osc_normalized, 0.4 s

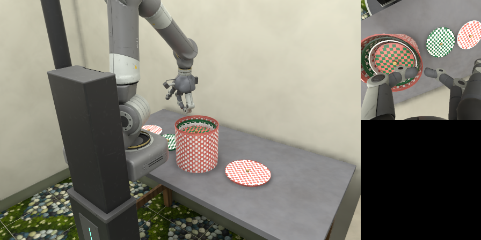R 429 67 242, 5 10 -99, 43 90 11, 14, tips 0 -20 157, 30 125 157, 0 18 160, -30 125 157. Base. Camera -487 -698 718, 69 60 -41, 64 -77 -3

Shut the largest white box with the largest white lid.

[0.088, 0.471, -0.067, -0.030, 0.015, -0.025, 0.82, 0.000, 0.000, 0.000, 0.000, 0.000, 0.000, 0.000, 0.000, 0.000, 0.000, 0.000, 0.000, 0.000, 0.000, 0.000]
